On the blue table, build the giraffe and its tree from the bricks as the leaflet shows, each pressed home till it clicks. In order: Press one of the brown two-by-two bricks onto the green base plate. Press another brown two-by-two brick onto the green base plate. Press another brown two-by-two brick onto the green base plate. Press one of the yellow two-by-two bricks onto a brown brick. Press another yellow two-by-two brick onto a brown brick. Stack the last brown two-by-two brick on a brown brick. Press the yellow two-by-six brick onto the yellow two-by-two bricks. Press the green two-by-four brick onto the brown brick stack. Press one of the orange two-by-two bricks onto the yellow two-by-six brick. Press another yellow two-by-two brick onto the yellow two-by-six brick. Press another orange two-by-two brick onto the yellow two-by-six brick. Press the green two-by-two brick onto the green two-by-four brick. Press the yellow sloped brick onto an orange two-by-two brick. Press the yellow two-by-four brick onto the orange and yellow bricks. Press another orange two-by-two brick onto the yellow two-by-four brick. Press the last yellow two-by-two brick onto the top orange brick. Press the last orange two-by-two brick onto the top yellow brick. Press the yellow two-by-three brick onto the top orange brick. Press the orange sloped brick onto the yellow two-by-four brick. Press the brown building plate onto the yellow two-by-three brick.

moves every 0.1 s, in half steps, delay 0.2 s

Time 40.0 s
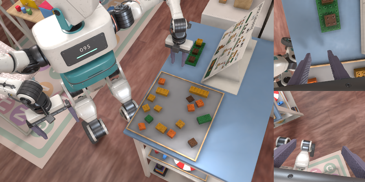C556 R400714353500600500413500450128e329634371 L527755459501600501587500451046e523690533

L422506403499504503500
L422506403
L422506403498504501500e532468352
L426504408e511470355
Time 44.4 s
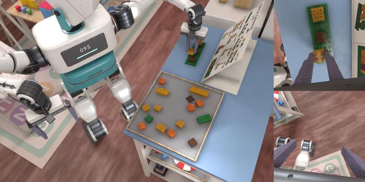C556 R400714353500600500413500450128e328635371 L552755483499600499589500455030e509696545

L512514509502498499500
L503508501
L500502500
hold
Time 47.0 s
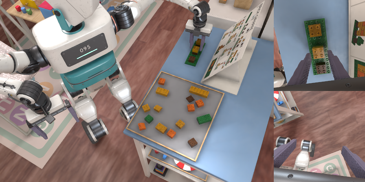C556 R400714353500600500413500450128e328635371 L557755487500600500590500457046e509696544

L480504382498476501500
L480504380498476501500
L480504380498476501500
L480504380496476501500
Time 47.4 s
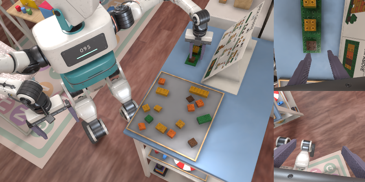C556 R400714352500600500413500450128e328635371 L554753465500600499596500471046e522691534

L482504379496476499500
L482504379496476499500e540470398
L480504380496476501500
L482502381497476499500
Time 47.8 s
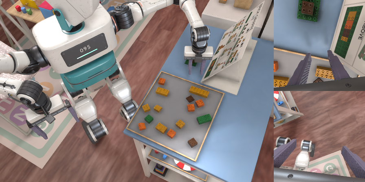C556 R400714352500600500413500450128e328635371 L550754439500600498599500489046e535684514

L480504382497476499500
L482502381496476499500
L482502379496476499500
L482504379496476499500e490490384
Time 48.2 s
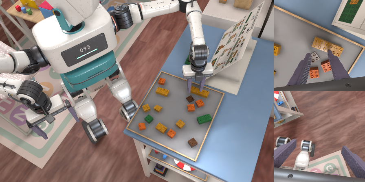C556 R400714352500600500413500450128e329635371 L545755413500600497600500507046e542679489

L482504379496476499500e481492388
L482504381497476499500
L482504381497476497500
L481504383497476497500
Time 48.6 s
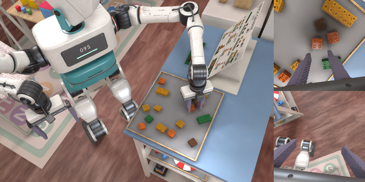C556 R400714352500600500413500450128e329635371 L541756386501600496597501526046e539677464

L485502393497478499500
L487502407497482499500
L493502433497488499500
L498500458497492497500
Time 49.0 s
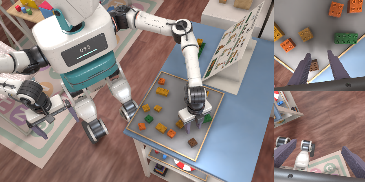C556 R400714352500600500413500450128e328635371 L537757361502600495590500543046e529679439

L501500480
hold
hold
hold
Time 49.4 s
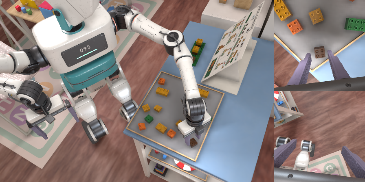C556 R400714352500600500413500450128e328635371 L535757351503600494587500549046e520681428

hold
hold
L502514499
L502528499
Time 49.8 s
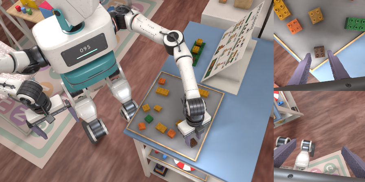C556 R400714352500600500413500450128e328635371 L535757351504600494587500549046e521681429

L500534500
L502528499500500500460
L500518500500500500460
L500508500500500500460
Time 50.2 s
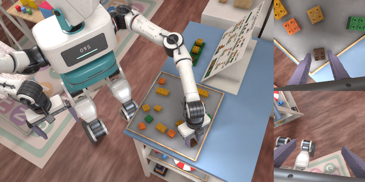C556 R400714352500600500413500450128e328635371 L536763351504600494587500548046e520684428

hold
L500500500500500500468
hold
hold
